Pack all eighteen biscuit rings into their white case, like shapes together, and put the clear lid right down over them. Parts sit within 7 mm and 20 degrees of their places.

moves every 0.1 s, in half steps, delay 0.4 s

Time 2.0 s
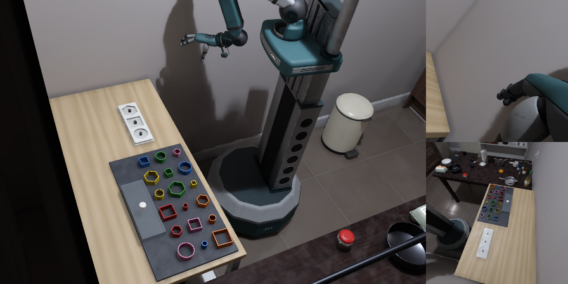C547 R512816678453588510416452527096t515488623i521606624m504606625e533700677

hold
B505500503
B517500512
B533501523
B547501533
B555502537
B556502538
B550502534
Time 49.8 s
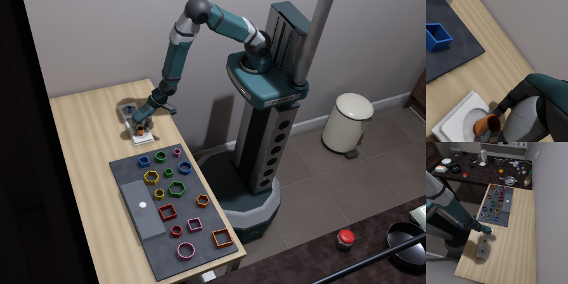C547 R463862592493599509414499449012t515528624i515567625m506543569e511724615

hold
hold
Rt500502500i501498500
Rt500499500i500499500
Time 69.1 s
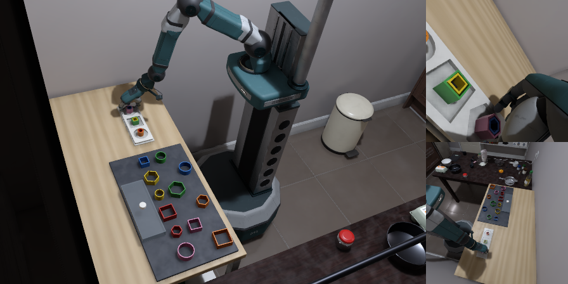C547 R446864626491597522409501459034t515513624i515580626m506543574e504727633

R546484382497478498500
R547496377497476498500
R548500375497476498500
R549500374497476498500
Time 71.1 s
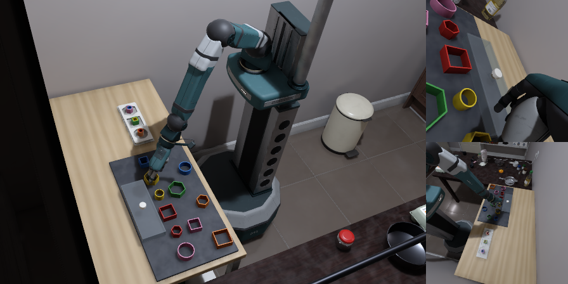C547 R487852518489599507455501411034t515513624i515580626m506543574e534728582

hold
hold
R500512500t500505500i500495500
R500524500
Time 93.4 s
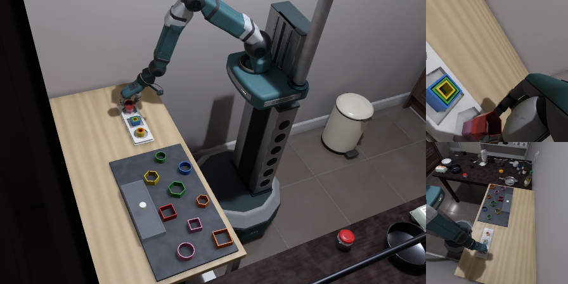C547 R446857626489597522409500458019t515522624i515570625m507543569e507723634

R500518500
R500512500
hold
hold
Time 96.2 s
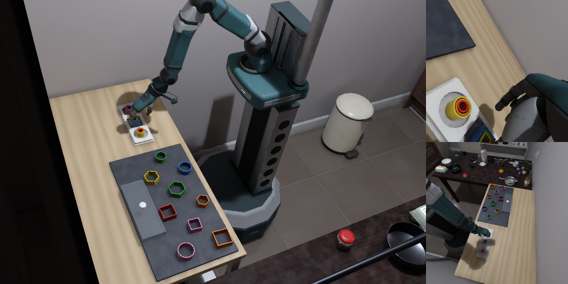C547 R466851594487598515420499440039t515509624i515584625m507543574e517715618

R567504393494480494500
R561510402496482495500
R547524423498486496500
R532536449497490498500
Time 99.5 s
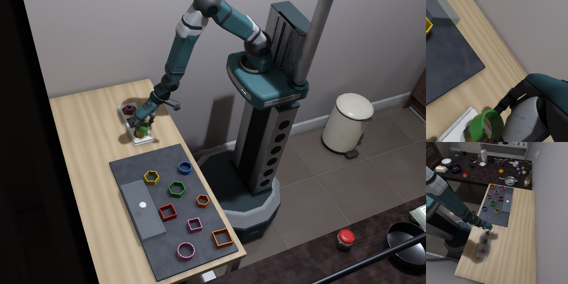C547 R464852590493599509416499446025t515518624i515573625m507543569e516718615

R499504502501500498500
R499508502
R500512500
R500516500
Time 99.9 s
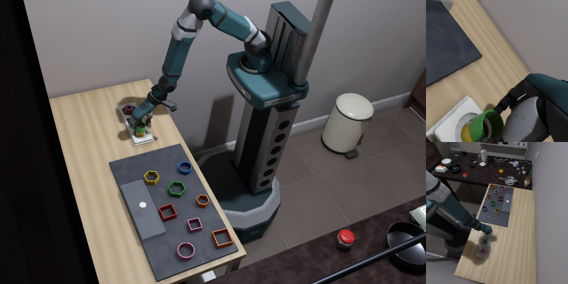C547 R463855592493599510415499448025t515518624i515573625m507543569e515719616

R500518500
R500520500
R501522498
R501522498
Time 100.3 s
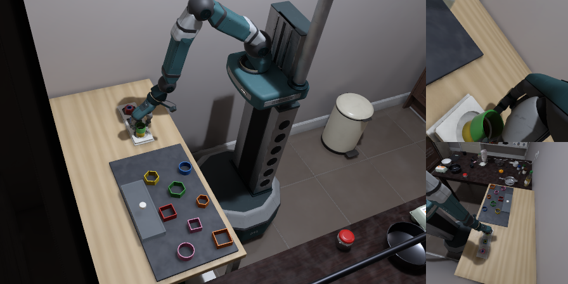C547 R463858592494599510415500448025t515518624i515573625m507543569e513721615

R500518500
R500512500
R500506500
hold
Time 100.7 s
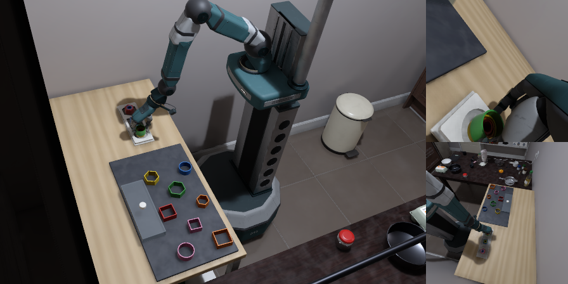C547 R463861592494599510415500447025t515518624i515573625m507543569e511725614

hold
Rt500502500i500498500
Rt500501500i500500501
Rt500498500i500502500
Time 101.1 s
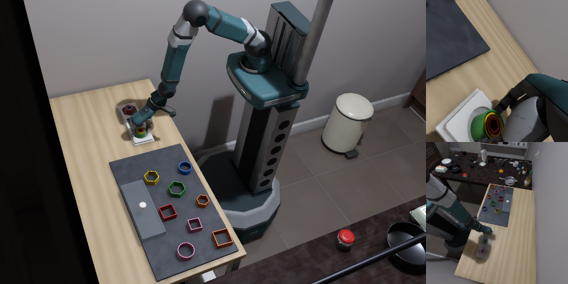C547 R463864592494599510415500447025t515518624i515573625m507543569e510726614

Rt500496500i500504500
Rt500490500i500510500m500500501
Rt500492500m500500503
Rt500495500m500500504
Rt500499500
R502482497500498500500m499500502
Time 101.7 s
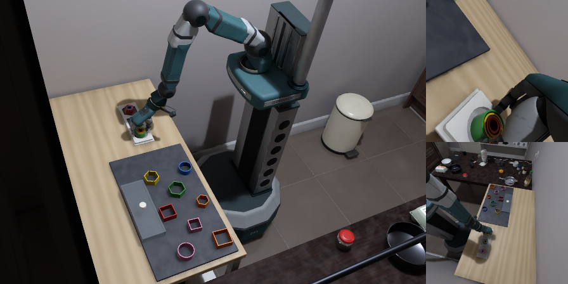C547 R463864592494599510415500447029t515515625i515576625m507543569e510726614

R506448492502496501500
R521432466503486502500m500500501
R544444428506470506500
R559468398506458509500
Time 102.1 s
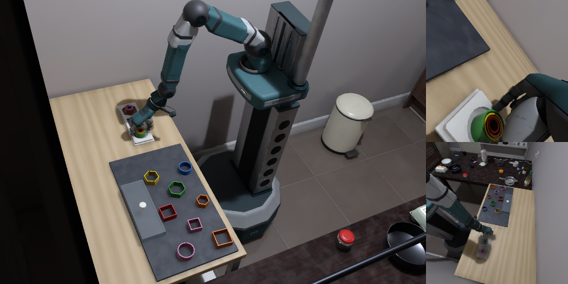C547 R463863592494599510415500447040t515509625i515584626m507543573e511725614

R567486383508454510500
R572498379507454512500
R573502378507452512500
R575502377505454513500
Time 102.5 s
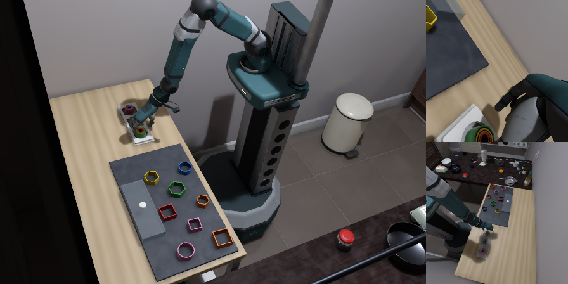C547 R468852582489599512423499436039t515509625i515584626m506543574e520716610

R575502377504454512500
R575502377504456512500
R574502379503456514500
R574502379503458514500
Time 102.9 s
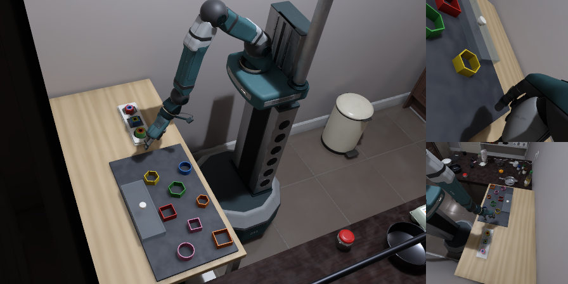C547 R481851559477597511449498414039t515509625i515584626m506543574e528717597

R576502380501458513500
R576500380500460514500
R576502380500460514500
R574502379500462514500
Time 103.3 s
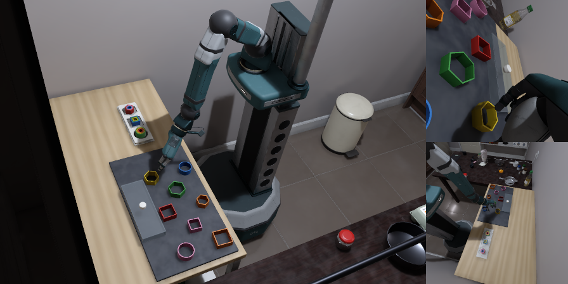C547 R495851535465594505478497403039t515509625i515584626m506543574e537720586

R575502382500464514500
R573504385498466513500
R570506388497468515500
R561518406498474513500
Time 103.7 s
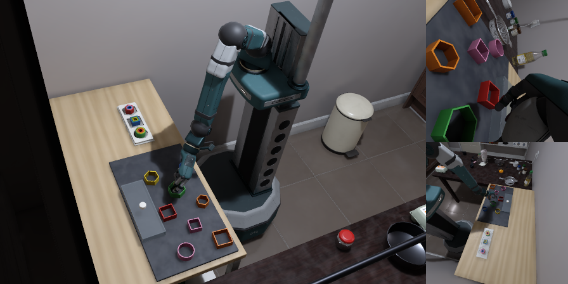C547 R509851511455589496506498400039t515509625i515584626m506543574e546725577

R546534432499482509500
R527536460498490506500
R514520483
hold
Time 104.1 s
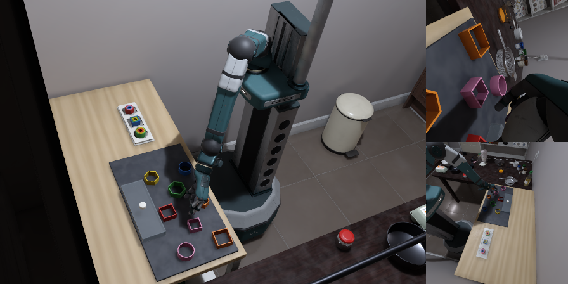C547 R522852487449584484529500404039t515509625i515584626m506543574e554734569

R502500501498500499500
hold
R501508498t500504500i500496500
R501520496501502498500
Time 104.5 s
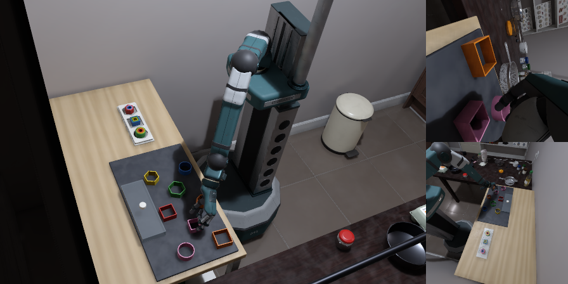C547 R526857480447583480535500406039t515509625i515584626m506543574e555740566

R501528496502502497500t500504500
R499528497t500504500i500495500
R500522500i500495500
Rt500504500i500495500
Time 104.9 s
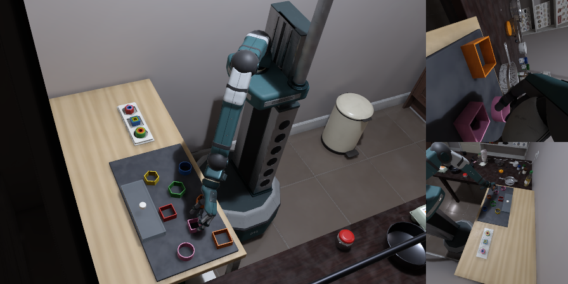C547 R527858480448583480535500406037t515510625i515582626m506543574e555741565

Rt500504500i500493500
Rt500504500i500493500
Rt500504500i500493500
Ri501496499
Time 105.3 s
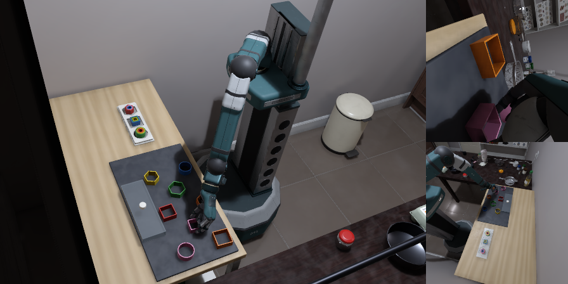C547 R527863479448584481534500406029t515515625i515576626m507543574e555745564

Rt501505499i501496499m500500497
R497500501501508491500
R497500498506520477500m500500497
R495498497508532467500t500504500m500500497
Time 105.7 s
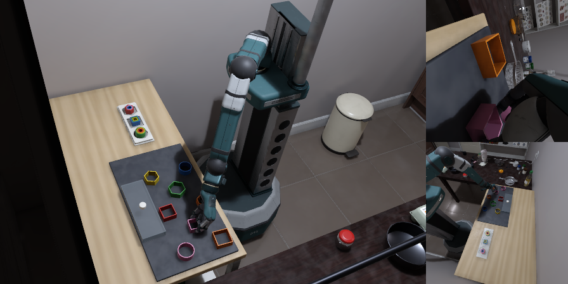C547 R527863479448584481534500406026t515516625i515572626m507543574e555745564

R493498496510540461500
R492498497506544458500
R492498497502548461500
R494498498497548462500
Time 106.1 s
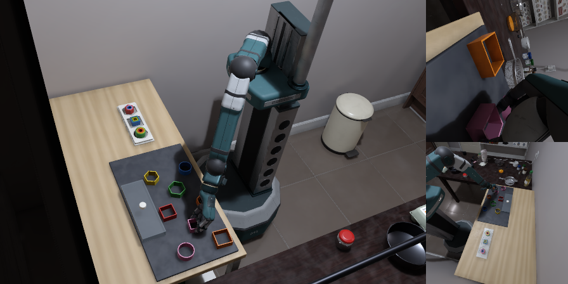C547 R526863479458590490522499403026t515517624i515572626m507543570e554745564

R494500498496548463500
R493500500493546467500
R494500501491542470500
R498486503493522486500
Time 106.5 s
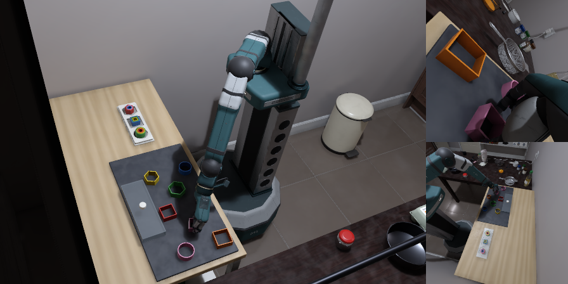C547 R526863479481598501494500400025t515517625i515572626m507543569e552746564

R502460501500490507500t501505499i500495499
R498440511506468523500
R490434529509462530500
R470448559508474524500
